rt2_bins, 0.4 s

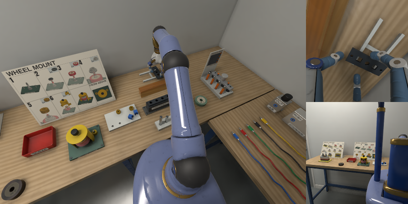R 677 -72 60, -2 0 -100, 99 16 -2, 68, tips 0 -42 147, 36 21 147, -36 21 147. Base. Head -14 54. Camera 12 133 666, 57 -14 -81, -24 -97 0

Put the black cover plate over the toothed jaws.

0 131 123 122 128 128 132 133 128 128 128 128 128 128 128 128 128 128 128 128 128 128
